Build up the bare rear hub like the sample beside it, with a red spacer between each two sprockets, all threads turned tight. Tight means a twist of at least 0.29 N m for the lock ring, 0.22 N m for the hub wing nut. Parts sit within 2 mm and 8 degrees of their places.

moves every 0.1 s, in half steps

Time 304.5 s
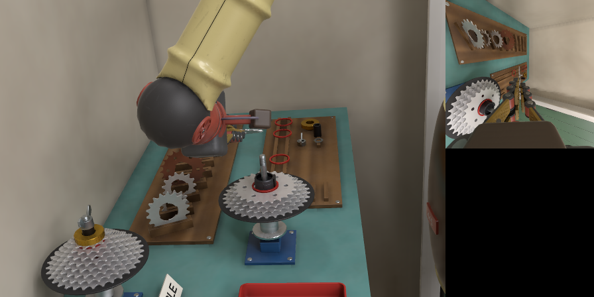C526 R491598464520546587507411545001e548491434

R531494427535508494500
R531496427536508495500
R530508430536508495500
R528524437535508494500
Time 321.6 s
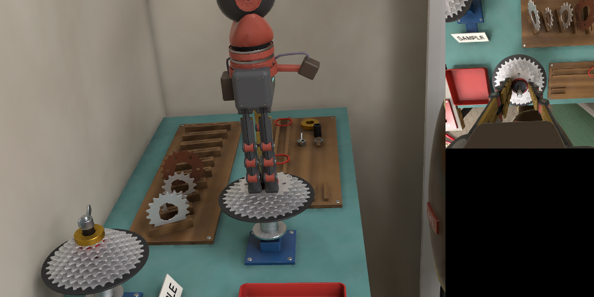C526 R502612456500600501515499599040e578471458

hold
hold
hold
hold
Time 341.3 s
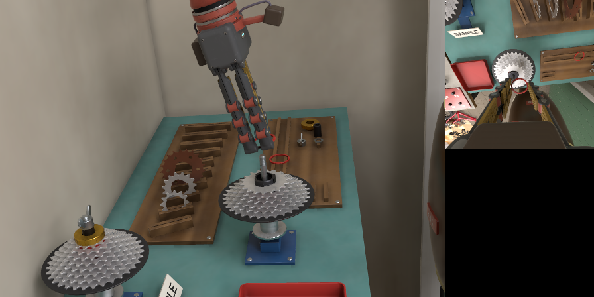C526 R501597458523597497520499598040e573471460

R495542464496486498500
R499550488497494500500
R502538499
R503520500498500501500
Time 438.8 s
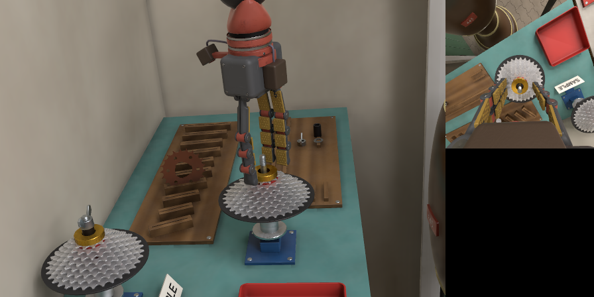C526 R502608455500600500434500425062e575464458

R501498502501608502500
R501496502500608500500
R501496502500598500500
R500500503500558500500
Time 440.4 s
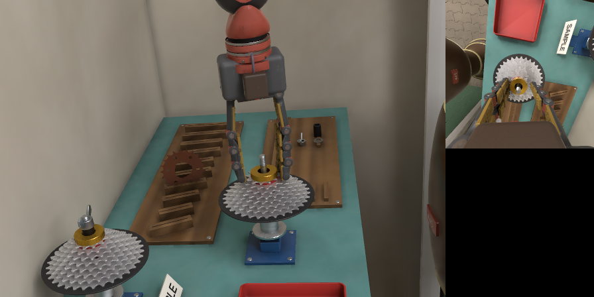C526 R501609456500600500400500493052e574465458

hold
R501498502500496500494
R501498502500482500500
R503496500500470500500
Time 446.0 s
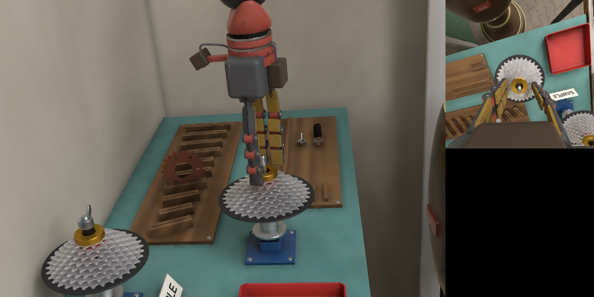C526 R502608455500600500463500407057e575463458

R501498502498500501460
R501498502498500501460
R503498500500500500460
hold
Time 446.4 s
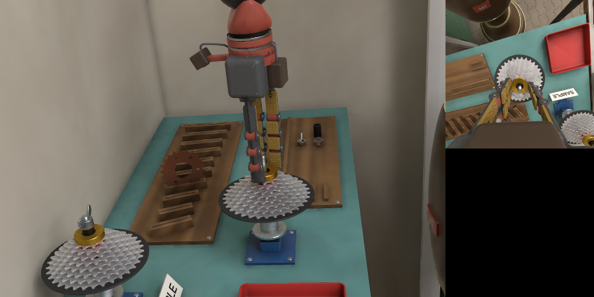C526 R502608455500600500463500407039e575464458

hold
hold
hold
hold
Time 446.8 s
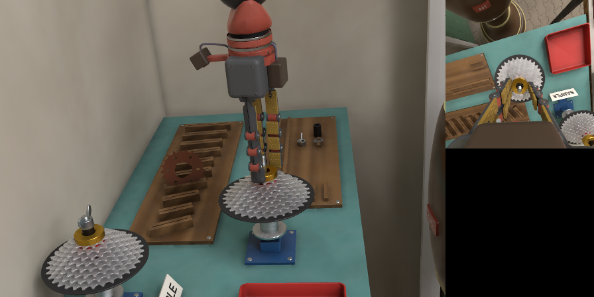C526 R502608455500600500463500407039e575463458

R503498500500544500500
R503498500500590500500
R503498500500606500500e497506500
R503498500500606500500
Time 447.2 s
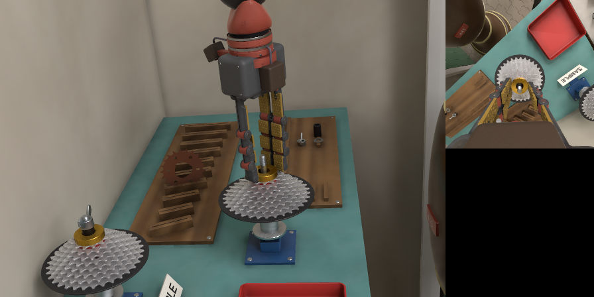C526 R502608455500600500428500431039e575464458

R503498500500608500500
R503498500500608500500
R502498499500606500500
R502496499500606500500
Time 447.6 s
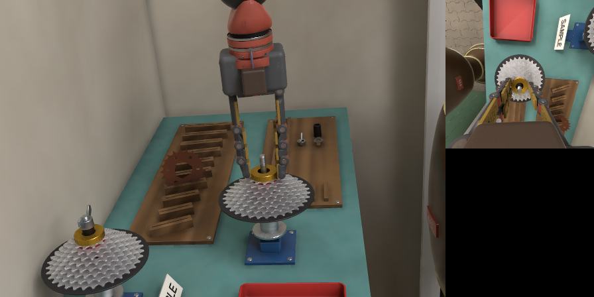C526 R502608455500600500400500504039e575464458

R502496499500608500500
R502496499500608500500
R502496499500606500500
R502496499500606500500
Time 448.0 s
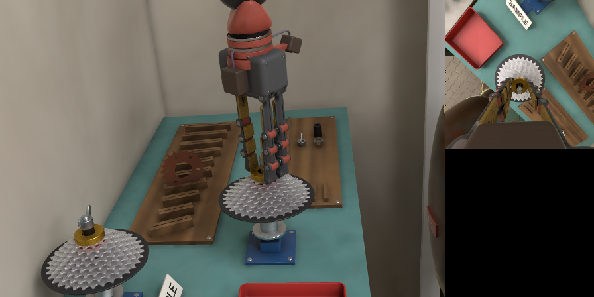C526 R502608455500600500441500581039e575464458

R502496499500608500500
R502496499500608500500
R502496499500606500500
R502496499501606502500
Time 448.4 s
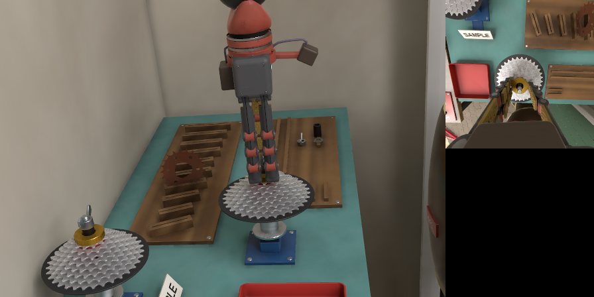C526 R502608455500600500508500600039e575463458

R502496499501608502500
R500496500500608500500
R500496500500606500500
R500496500502606499500
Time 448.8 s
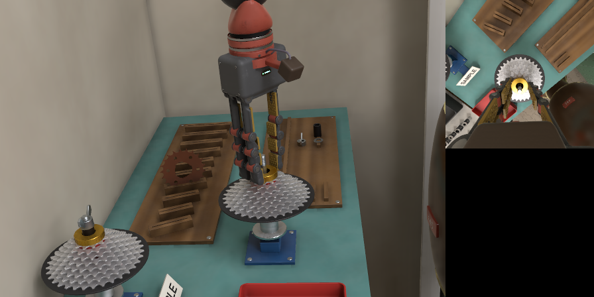C526 R502608455500600500583500555039e575463458

R500496500502608499500
R500496500500608500500
R500496500500606500500
R501496502500606500500
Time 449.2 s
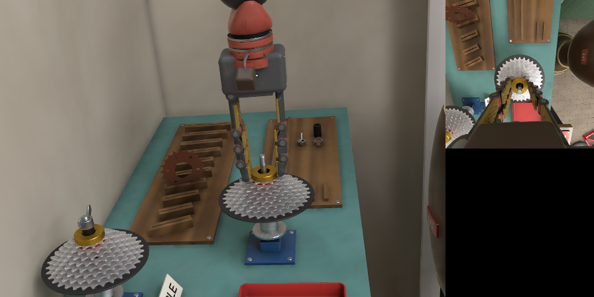C526 R502608455500600500598500478039e574463458

R501496502500608500500
R501496502500608500500
R501496502500606500500
R501496502500598500500
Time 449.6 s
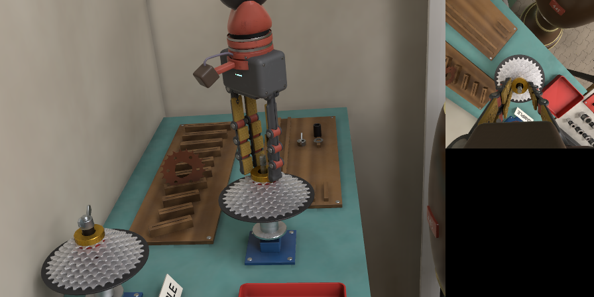C526 R502608455500600500551500414039e574463458

R501496502500562500500
hold
hold
R503496500500500500500
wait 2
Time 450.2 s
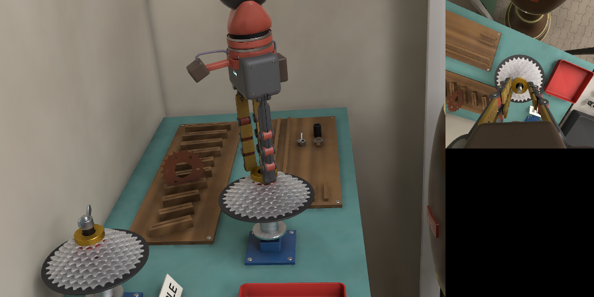C526 R502608455500600500526500403039e574463458

hold
hold
hold
R501496502500500500510
R501496502500500500507
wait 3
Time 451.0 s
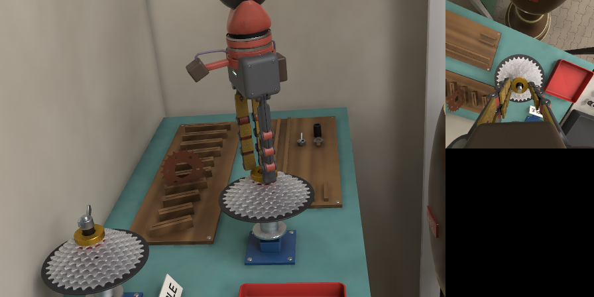C526 R501608455500600500526500403046e574463458

hold
R504496502500476500500
R504496502500432500500
R503498500500402500500
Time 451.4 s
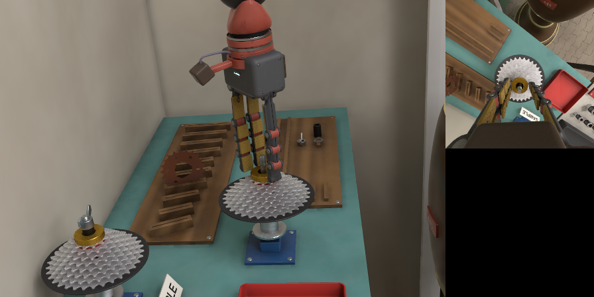C526 R502608455500600500556500417046e574463458

R501498502498392501500
R501496502497392500500
R502496503500392500500
R502498503500392500500
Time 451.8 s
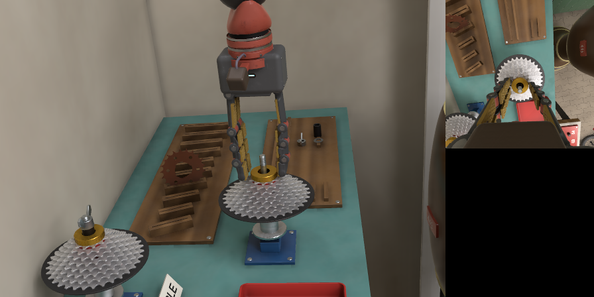C526 R502608455500600500599500485046e574463458

R503496500500392500500
R501496502498392501500
R501496502498392501500
R502498503500392500500
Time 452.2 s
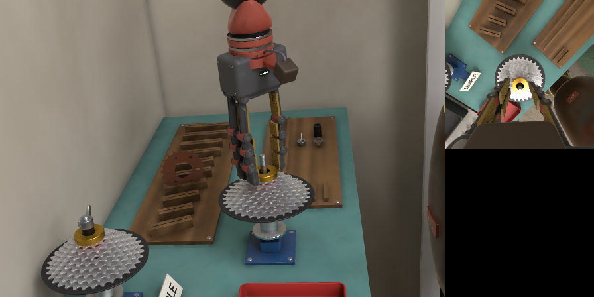C526 R502608455500600500578500563046e574463458

R501498502500392500500
R501496502499392498500
R501496502500392500500
R502498503500394500500
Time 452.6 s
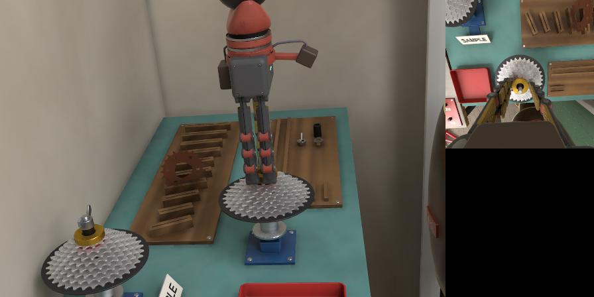C526 R502608455500600500507500600046e574463458

R504498502500394500500
R503496500498392501500
R503496500498392501500
R502496503500392500500
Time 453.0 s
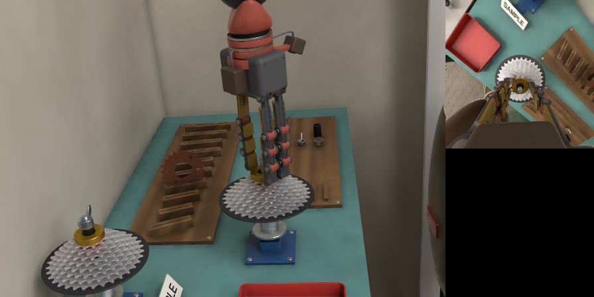C526 R502608455500600500440500580046e574462458

R502498503500392500500
R501498502500392500500
R501498502500392500500
R503496500500392500500
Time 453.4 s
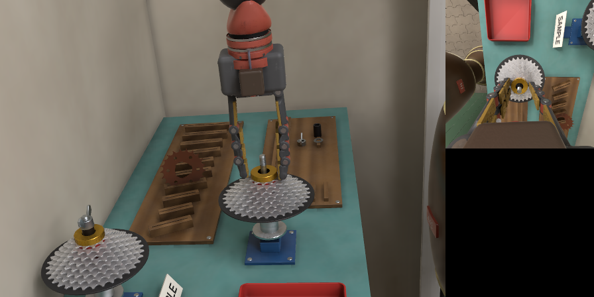C526 R502608455500600500400500500046e573462458

R503496500498392501500
R502498503497392500500
R502498503500392500500
R501498502500392500500
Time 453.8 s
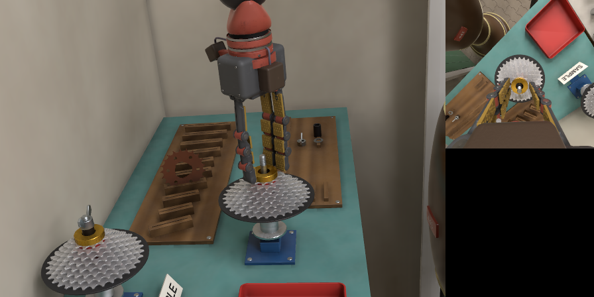C526 R502608455500600500425500434046e573462458

R503496500500392500500
R503496500498418501500
R504498502498460501500
Re507520500
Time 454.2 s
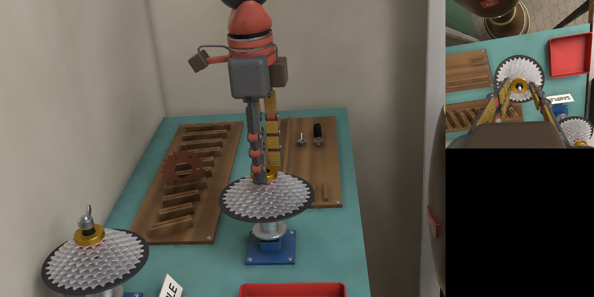C526 R502608455500600500475500403046e573462458

R501498502
hold
hold
R502498503500500500460
R502498503500500500460
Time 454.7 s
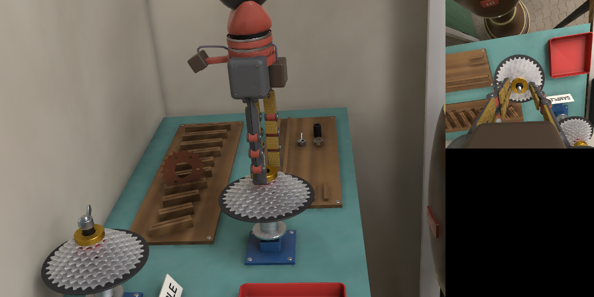C526 R502608455500600500474500403046e574463458

R504498502500500500460
R503496500
hold
R501496502500500500460
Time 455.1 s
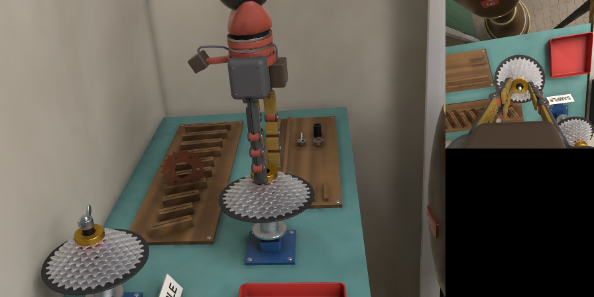C526 R502608455500600500474500403039e574463458

hold
hold
hold
hold
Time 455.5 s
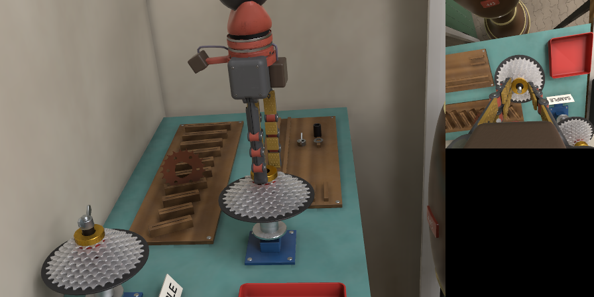C526 R502608455500600500474500403039e574463458

hold
hold
R501496502500546500500
R501496502500592500500
R501496502500608500500
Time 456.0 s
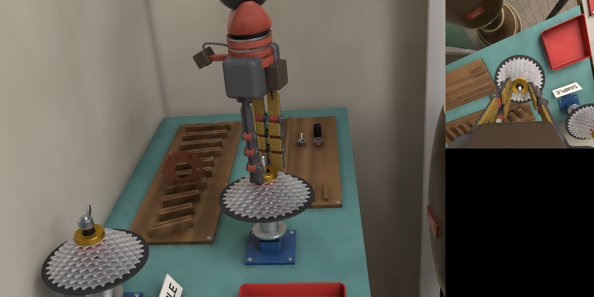C526 R502608455500600500452500412039e574463458

R501496502500608500500
R501496502500608500500
R503496500502608499500
R503496500502608499500
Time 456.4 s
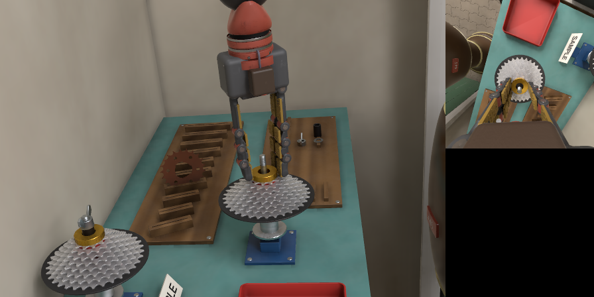C526 R502608455500600500401500485039e574463458

R503496500500608500500
R503496500500610500500
R503496500500610500500
R503496500500608500500
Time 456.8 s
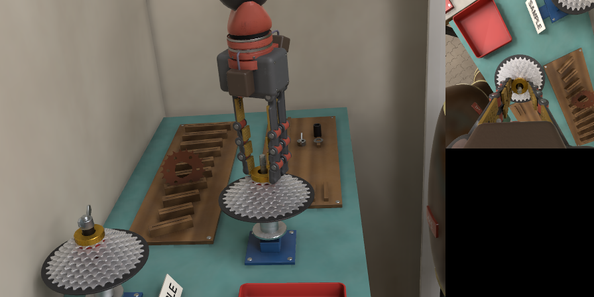C526 R502608455500600500422500563039e574463458

R503496500500608500500
R503496500500608500500
R503496500500608500500
R503496500500610500500
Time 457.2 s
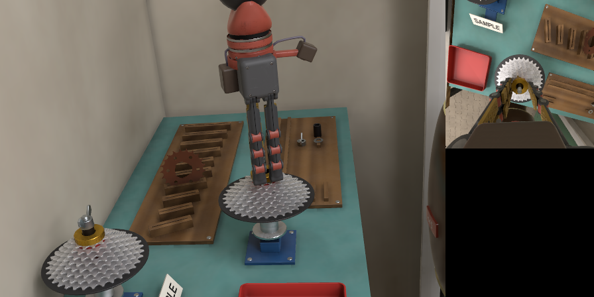C526 R502608455500600500492500600039e574463458

R503496500500610500500
R502496499502608499500
R502496499502608499500
R502496499500608500500
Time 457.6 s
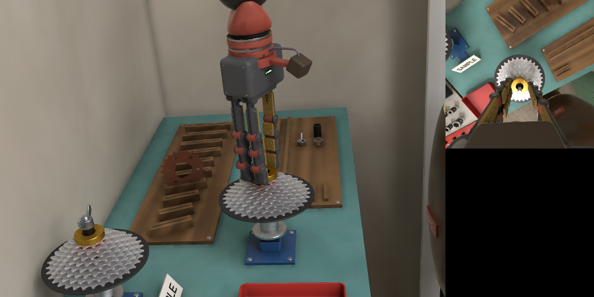C526 R502608455500600500568500573039e573463458

R502496499500608500500
R502496499502610499500
R502496499502610499500
R502496499500608500500
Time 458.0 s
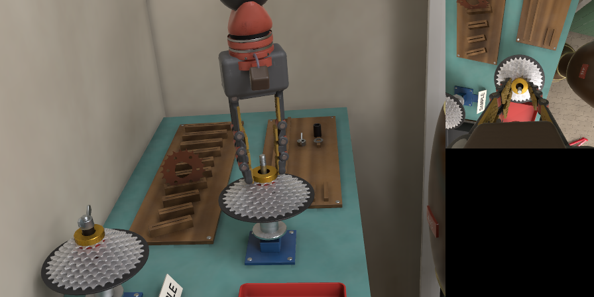C526 R502608455500600500600500500039e573462458

R502496499500608500500
R500496500500610500500
R501496502500610500500
R503498500498482501500
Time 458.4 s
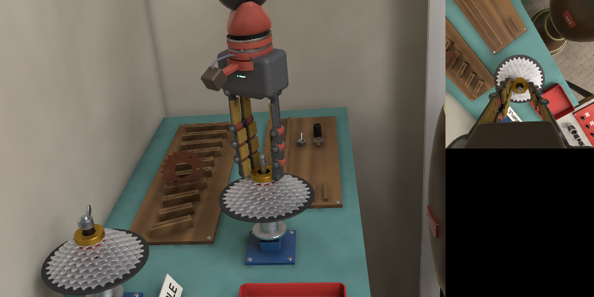C526 R502608455500600500576500435040e573462458

hold
hold
hold
hold
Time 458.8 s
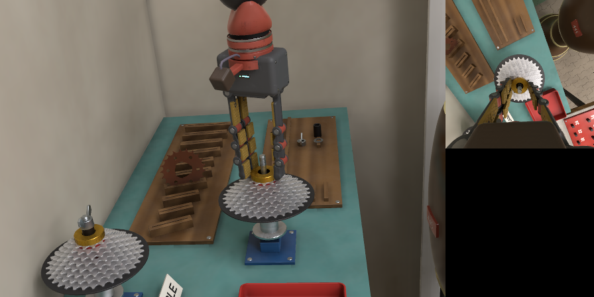C526 R502608455500600500586500448039e573462458

R501498502500530500500
R501498502500562500500
R501498502500578500500
R503496500501576502500
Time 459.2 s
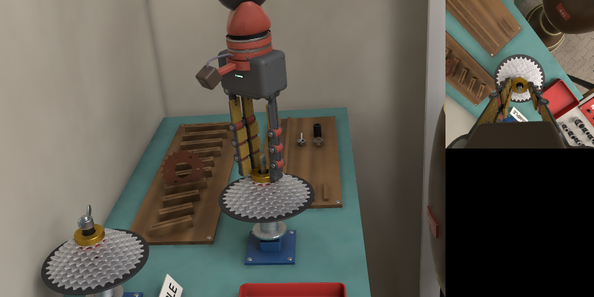C526 R502608455501600500562499422040e573462458

R503496500501550502500
hold
hold
hold
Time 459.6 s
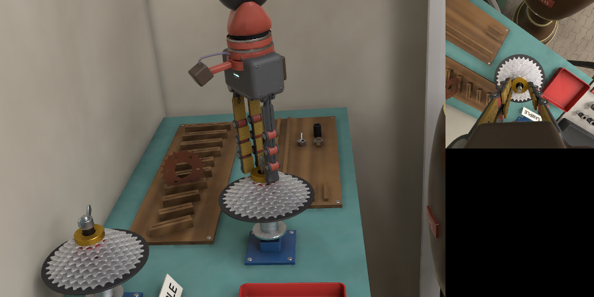C526 R501608455500600500544500410039e573462458

hold
hold
hold
R503498500500502500510
R503498500500502500509
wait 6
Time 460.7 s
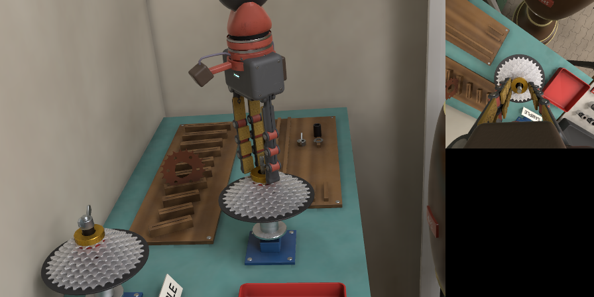C526 R502608455500600500544500410042e573462457

R502496503
hold
R502486503
R501468502
